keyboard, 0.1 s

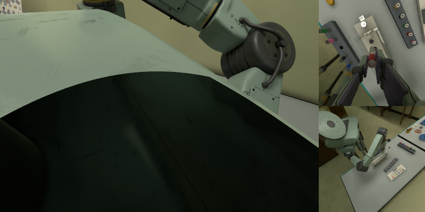R -123 234 356, -1 100 0, 83 1 55, 14. Base. Head 60 49. Camera 476, 0 76 66, 100 0 0

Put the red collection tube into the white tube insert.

> a2 f14 w2 q1 x2
